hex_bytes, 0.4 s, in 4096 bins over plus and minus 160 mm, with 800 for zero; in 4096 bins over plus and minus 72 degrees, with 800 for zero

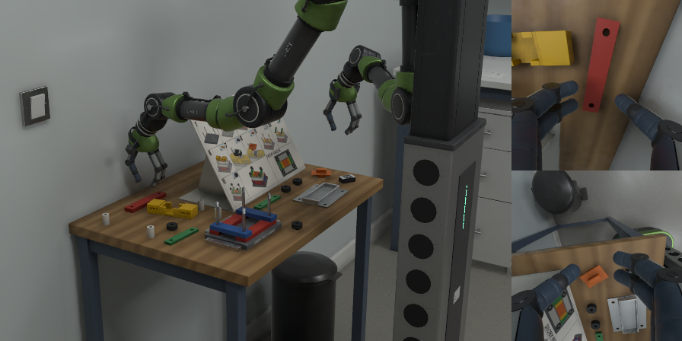R 269 711 2390, 0 100 0, 82 0 -58, 38, tips 0 -28 145, 12 27 146, -12 27 146. L -311 775 2102, 2 100 4, -89 0 46, 41, tips 0 30 145, 12 -29 146, -12 -29 146. Base. Camera 848, 0 34 94, 100 0 0

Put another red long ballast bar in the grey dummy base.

800800800800800800B4680080080080080080080080080082D7FF9887FD7F382FABB800800800800800800800800800800800800
